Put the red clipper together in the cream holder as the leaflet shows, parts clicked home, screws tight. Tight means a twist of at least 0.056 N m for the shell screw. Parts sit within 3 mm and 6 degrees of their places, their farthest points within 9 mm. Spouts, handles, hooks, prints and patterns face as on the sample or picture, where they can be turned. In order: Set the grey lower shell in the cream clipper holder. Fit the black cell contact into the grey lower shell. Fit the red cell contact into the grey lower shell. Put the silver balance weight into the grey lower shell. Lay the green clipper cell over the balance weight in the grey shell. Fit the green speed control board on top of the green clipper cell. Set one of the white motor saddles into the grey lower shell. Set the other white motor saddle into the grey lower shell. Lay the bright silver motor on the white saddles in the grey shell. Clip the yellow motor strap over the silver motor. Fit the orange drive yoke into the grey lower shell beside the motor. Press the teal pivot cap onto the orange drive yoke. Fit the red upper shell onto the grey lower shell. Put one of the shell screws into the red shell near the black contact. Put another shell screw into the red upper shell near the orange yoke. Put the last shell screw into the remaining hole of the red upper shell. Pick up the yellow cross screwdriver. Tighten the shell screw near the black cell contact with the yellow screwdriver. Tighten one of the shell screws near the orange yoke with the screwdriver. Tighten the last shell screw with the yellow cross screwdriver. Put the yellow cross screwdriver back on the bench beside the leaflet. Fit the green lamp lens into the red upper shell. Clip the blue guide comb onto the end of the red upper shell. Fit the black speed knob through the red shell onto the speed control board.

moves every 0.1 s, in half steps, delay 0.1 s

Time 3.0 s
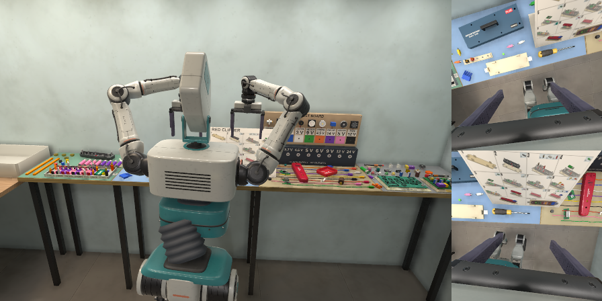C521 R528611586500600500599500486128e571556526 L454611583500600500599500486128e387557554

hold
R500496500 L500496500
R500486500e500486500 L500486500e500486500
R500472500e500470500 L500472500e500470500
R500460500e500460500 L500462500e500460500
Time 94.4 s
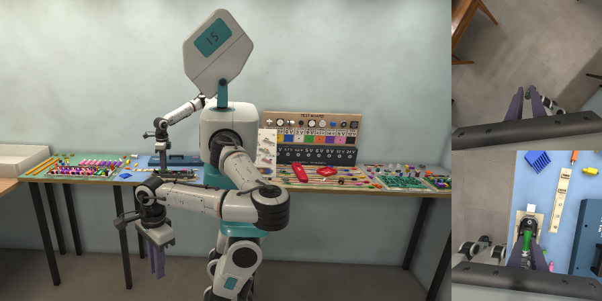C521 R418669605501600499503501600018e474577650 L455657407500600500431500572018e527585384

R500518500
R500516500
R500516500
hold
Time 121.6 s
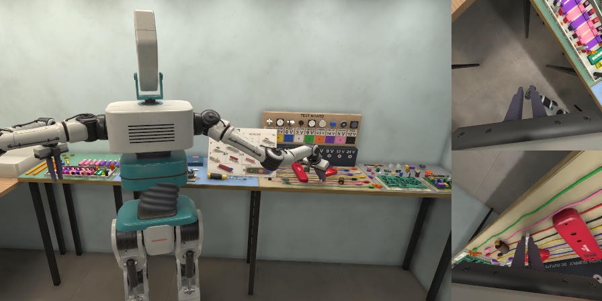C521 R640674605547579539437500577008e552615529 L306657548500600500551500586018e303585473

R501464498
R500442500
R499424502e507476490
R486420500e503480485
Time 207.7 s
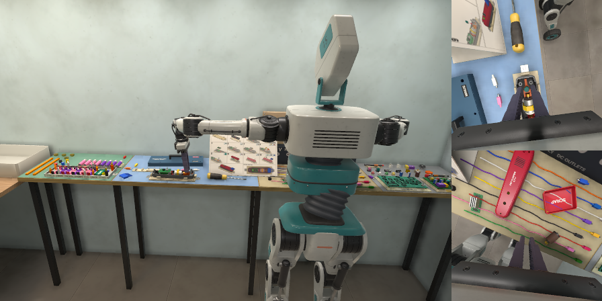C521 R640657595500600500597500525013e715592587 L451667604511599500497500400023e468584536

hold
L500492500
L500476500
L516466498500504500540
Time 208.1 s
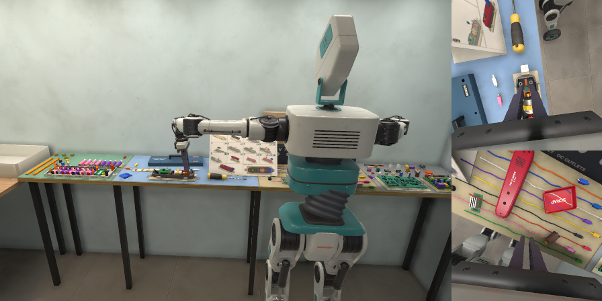C521 R640657595500600500597500525013e715592587 L451666605511599500497500400019e468584535

L545462497500512500540
L577470493502520501540
L602482488503526502540
L615490486502530501540
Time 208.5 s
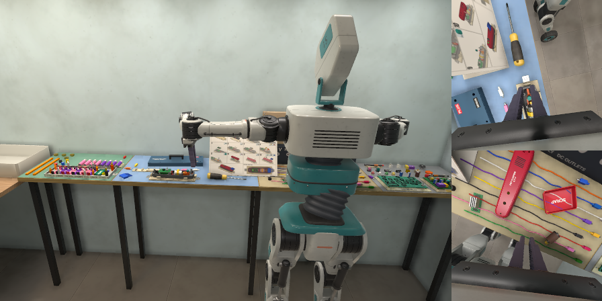C521 R640657595500600500597500525013e715592587 L463659604510599500486501401029e468585531

L620492489502532501536
L622494490502532501500
L621494487503532499500
L620492489503532499500
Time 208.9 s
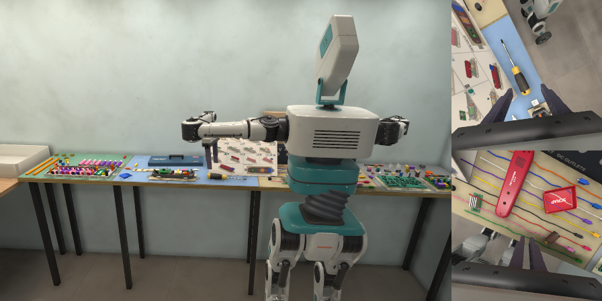C521 R640657595500600500597500525013e715592587 L489657601508600500462503407076e468586528

L620494489501532498500
L621494492500532500500
L621494494502532501500
Re500502500 L623496500503532499500e514468591
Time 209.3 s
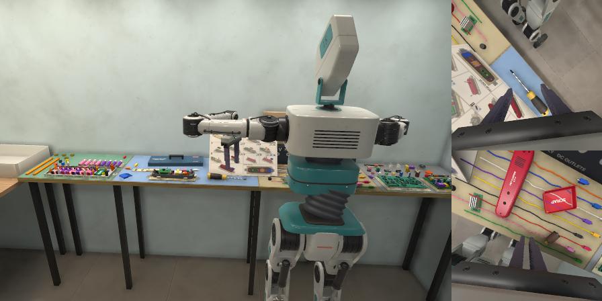C521 R640657595500600500597500525013e715592587 L513655599506600499443503418076e468583536

L621498509501532498500
L617500523502532501500
L616504532500532500500
L615506541500532500500e577466626
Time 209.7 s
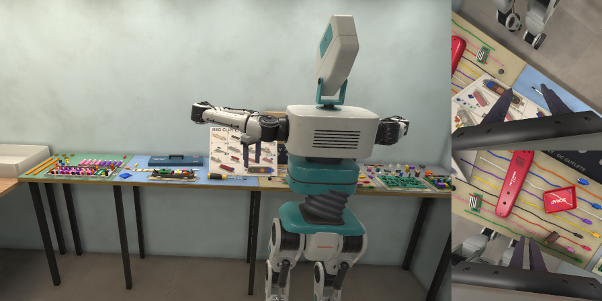C521 R640657595500600500597500525013e714593587 L542655602504600499423503437076e474575560

L614506545502532501500
L613506547503532499500
L614506545501532498500
L613506547503532499500
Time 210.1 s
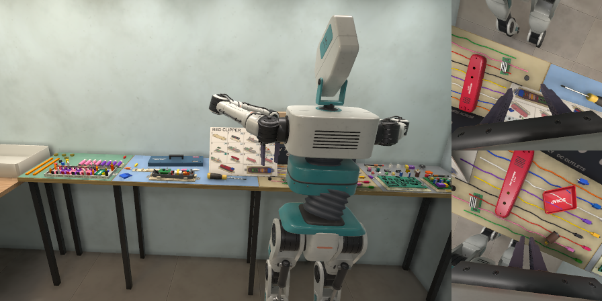C521 R640657595500600500597500525013e714593587 L567656611503600499409502458076e493570586

L615506548502532501500e613500568
L613508547502530501500e612504555
L613506547503530499500e611510543
L607508545503530499500e604516531
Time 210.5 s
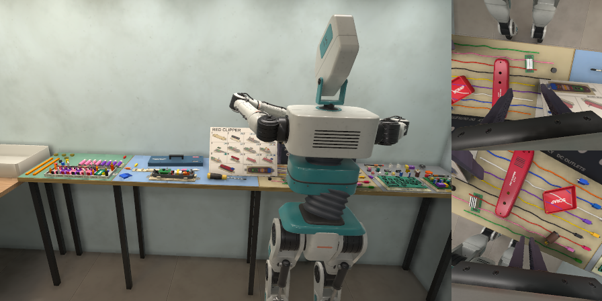C521 R640657595500600500597500525013e714593587 L592658621501600499402501480076e518571602

L599508542503530499500e601518522
L576516534503524499500e580520513
L545528523503512499500
L522534514503504499500
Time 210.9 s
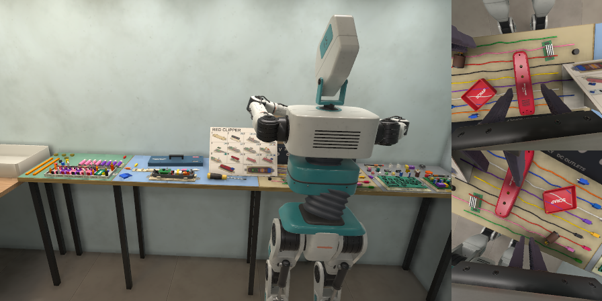C521 R640657595500600500597500525013e714593587 L612661628500600499400500500076e540575607

L507532507
L501522503
L499510502
hold
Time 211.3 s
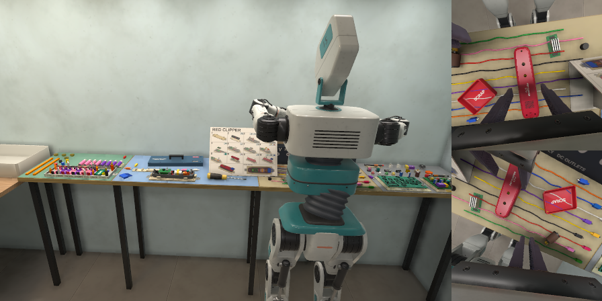C521 R640657595500600500597500525013e715593587 L613667629500600500400500501076e544579608

hold
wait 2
L500512500500502500500
L500522500
L500528500
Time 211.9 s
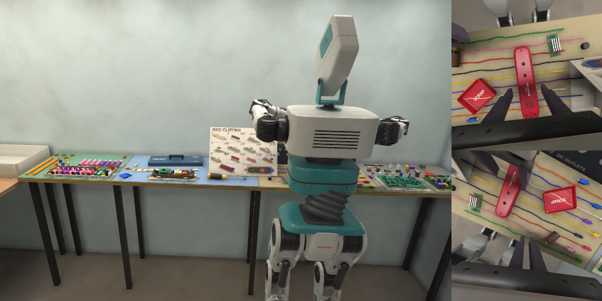C521 R640657595500600500597500525013e715593587 L613667630500600500400500501076e544579608

L500530500
L500530500
L500528500
L500526500e507506500
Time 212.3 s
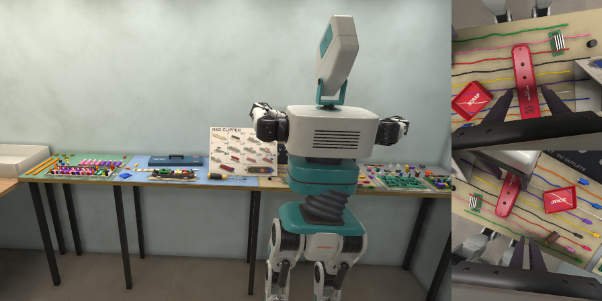C521 R640657595500600500597500525013e715593587 L613673630500600500400500502076e545583608

L500520500e507502500
L500510500e504502501
Le500502500
hold
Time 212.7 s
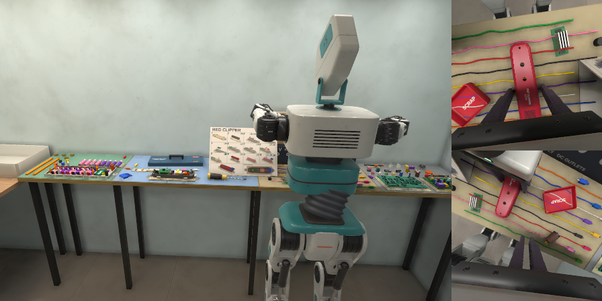C521 R640657595500600500597500525013e715593586 L613678629500600500400500502076e546585608

L500500500500500500460
L500502500500500500460
L500500500500500500460
hold
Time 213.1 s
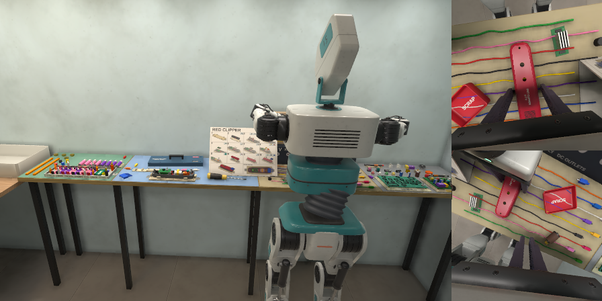C521 R640657595500600500597500525013e715592586 L613679629500600500400500502076e546585608

hold
L500500500500500500460
L500500500500500500490
L500500500500500500490
L500500500500500500490
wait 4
L500484500
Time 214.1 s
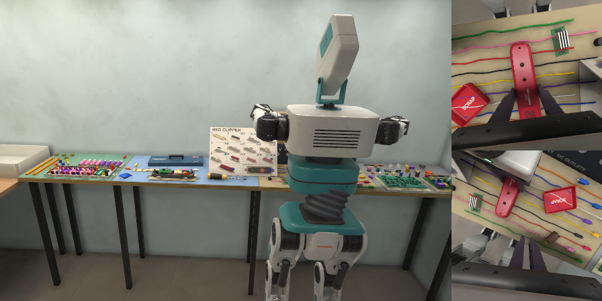C521 R640657595500600500597500525013e715592586 L613678629500600500400500502058e546585608

L500464500
L500440500
L498426496500498500500
L493428478500484500500
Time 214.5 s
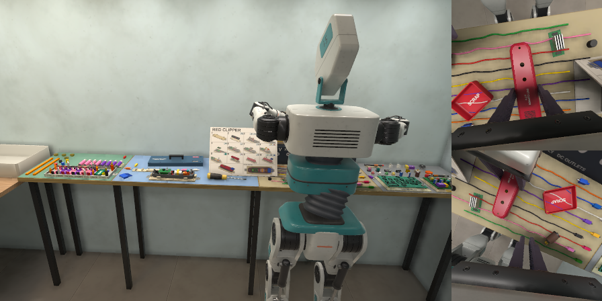C521 R640657595500600500597500525013e715592586 L613671629500600500400500502058e544581608

L486442460499464502500
L477464437497442501500e468462493
L471484421498426499500e465462491
L463492418500418500500
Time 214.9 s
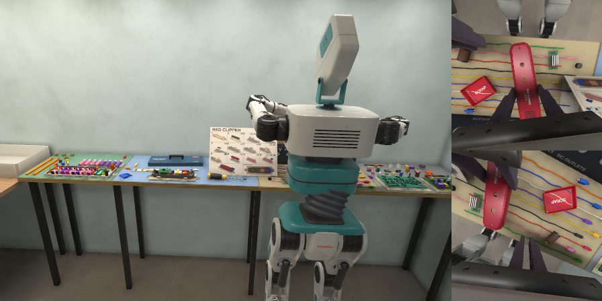C521 R640657595500600500597500525013e715593586 L610658621500600500403500475058e538572607

L457490423497416501500
L448488437497416501500
L437488453497416501500
L423486471497416501500e428476474
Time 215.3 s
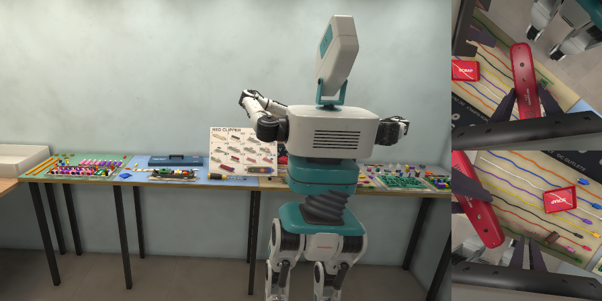C521 R640657595500600500597500525013e715593586 L601656604501600501436501423058e528566604

L412482484497416501500e416476463
L406480493499414502500e412482456
L404478496499414502500e408488446
L404478496499416502500e411492438
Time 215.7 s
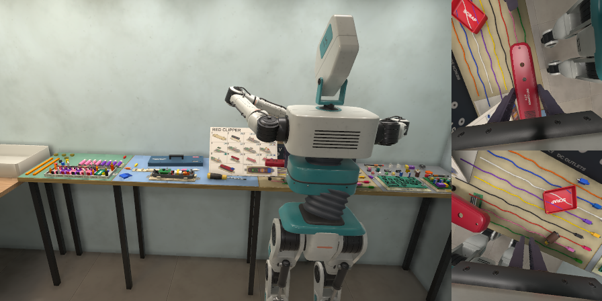C521 R640657595500600500597500525013e715593586 L585653600501600500488500401058e510562596

L405480494499418502500e411498431
L407480496499418502500e417502426
L406478497499416502500e425508418
L406478497499416502500e430518415
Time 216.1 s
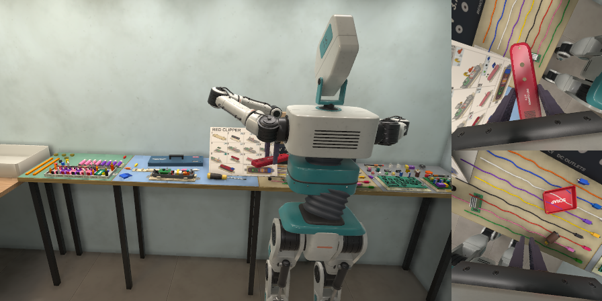C521 R640657595500600500597500525013e715593586 L561648599501600500557500418058e490561580

L406480497499418502500e436526412
L404480496499418502500e446530408
L405480494499416502500
L407480488499416502500
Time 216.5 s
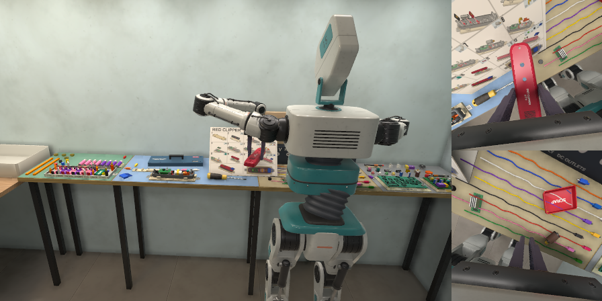C521 R640657595500600500597500525013e715593586 L540643598501600500595499468058e475567560

L406484483499418502500
L396498491499430502500
L384512504498442503500
L379522513498448503500
